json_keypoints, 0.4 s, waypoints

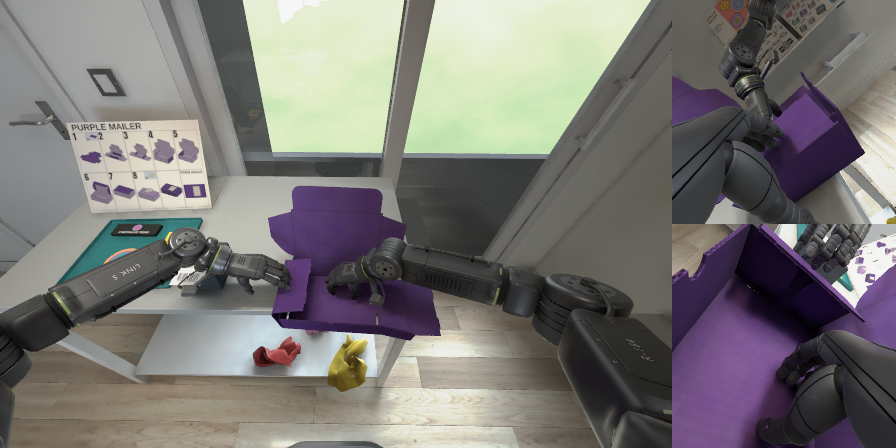R 474 -19 815, 0 0 -100, 32 95 0, 42, tips 12 11 105, 18 65 105, 4 67 105, -10 66 102, -24 68 92. L 453 162 875, -1 -34 -94, 3 94 -34, 81, tips 13 11 103, 18 -89 104, 3 -86 108, -10 -90 102, -23 -88 86. Base. Head 0 45. Camera 131 1 1416, 71 0 -71, 0 -100 0
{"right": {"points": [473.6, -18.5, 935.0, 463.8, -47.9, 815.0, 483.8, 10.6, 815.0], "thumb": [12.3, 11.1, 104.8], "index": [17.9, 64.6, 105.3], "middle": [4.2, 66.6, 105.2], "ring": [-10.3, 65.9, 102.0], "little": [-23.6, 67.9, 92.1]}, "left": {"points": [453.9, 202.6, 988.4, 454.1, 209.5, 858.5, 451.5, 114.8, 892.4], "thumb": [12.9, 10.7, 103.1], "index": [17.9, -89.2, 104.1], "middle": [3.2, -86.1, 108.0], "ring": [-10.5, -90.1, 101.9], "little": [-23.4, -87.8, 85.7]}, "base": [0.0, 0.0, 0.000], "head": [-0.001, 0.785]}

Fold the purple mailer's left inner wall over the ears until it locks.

{"right": {"points": [473.6, -20.2, 922.3, 465.5, -42.9, 802.7, 479.9, -0.9, 802.0], "thumb": [13.8, 17.6, 103.7], "index": [16.9, 63.1, 105.3], "middle": [3.0, 62.5, 105.7], "ring": [-10.4, 65.4, 102.4]}, "left": {"points": [454.2, 190.9, 973.9, 454.1, 199.4, 844.1, 451.4, 104.3, 876.8], "thumb": [12.7, 10.2, 102.8], "index": [17.9, -88.3, 104.5], "middle": [3.7, -83.1, 107.0], "little": [-23.7, -87.6, 86.1]}, "base": [0.0, 0.1, 0.000], "head": [-0.001, 0.784]}
